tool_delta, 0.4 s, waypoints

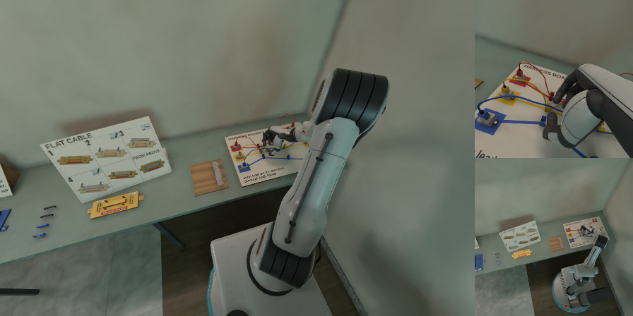R 154 720 630, -39 92 -9, -26 -2 97, 12, tips 24 43 154, 25 90 157, 9 62 105, -14 57 94, -30 55 84. Base. Camera 1580, 0 78 62, 100 0 0

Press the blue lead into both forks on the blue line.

R500500500500500500491t501505500i501491499m500500500r500500500l500500500 B500500500
